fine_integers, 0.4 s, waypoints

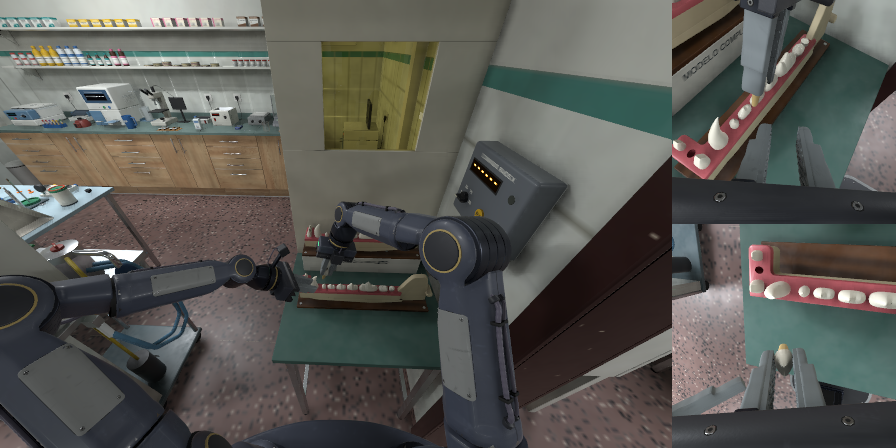R 528 35 227, -6 31 -95, 11 -94 -32, 15. L 473 82 226, 30 -70 -64, -89 -44 6, 22. Base. Camera 59 2 789, 78 1 -62, 1 -100 0
52782,3492,22690,-28162,-1665,623,1509,47288,8206,22632,21190,-12729,9360,2213,0,0,0

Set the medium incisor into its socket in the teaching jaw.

58876,11931,15668,-31380,435,23,1168,45807,14946,20489,25556,-8591,8296,2213,-2,-1,0
